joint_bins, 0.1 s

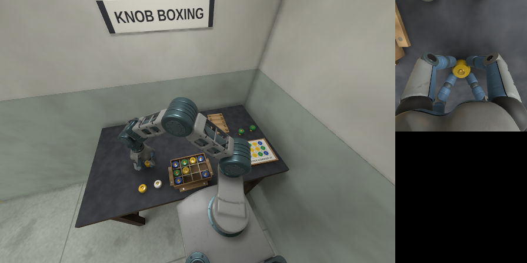R joints 27 -87 43 87 0 50 18, 432 314 35, 0 0 -100, 75 67 0, 35, tips 0 -27 157, 27 0 158, 0 27 158, -27 0 158. Torso joints 575. Base. Camera 13 140 742, 61 -19 -77, -30 -95 0

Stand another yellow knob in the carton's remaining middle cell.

128 128 128 128 128 128 128 31 128 128 128 126 128 127 128 127 127 130 128 127 128 128 128 128
